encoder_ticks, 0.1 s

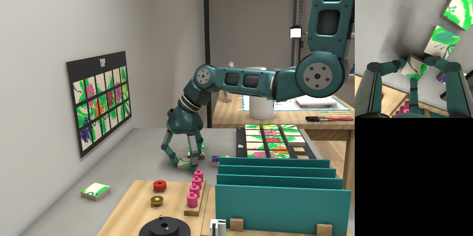R joints 24 -3 96 19 -57 150, 406 -115 17, 0 0 -100, -100 -1 0, 50, tips 0 -29 150, 30 18 152, -31 18 152. Torso joints 838. Base. Camera 266 660 366, 19 -94 -27, -98 -19 -5
2326,2015,3137,2264,1398,3752,50,0,-29,150,30,18,152,-31,18,152,838,0,0,2048

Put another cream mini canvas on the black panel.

2326,2014,3150,2261,1386,3757,35,0,-21,148,14,8,146,-15,8,146,838,0,0,2048
